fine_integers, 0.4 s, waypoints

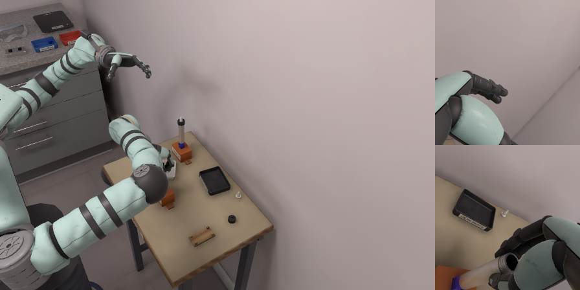R 514 9 980, -1 0 -100, 85 -52 -1, 14, tips 11 26 104, 20 53 105, 5 53 105. L 470 75 1316, -31 -95 -4, -95 31 -3, 81, tips 13 10 103, 18 -89 104, 3 -89 105. Base. Camera 173 -765 1905, 42 58 -70, 84 -55 5
51363,923,98028,-27352,-15307,52,1439,1142,2622,10397,1985,5305,10517,532,5337,10465,46965,7496,131619,9820,-13962,9766,8060,1269,1026,10333,1783,-8897,10429,342,-8946,10526,0,0,0

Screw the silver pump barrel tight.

51408,989,98158,-29854,-9864,65,24,1567,3828,9981,1889,4653,10318,508,4801,10279,47007,7525,131611,9836,-13975,9762,8060,1267,1024,10334,1784,-8896,10429,342,-8945,10527,-1,-15,1
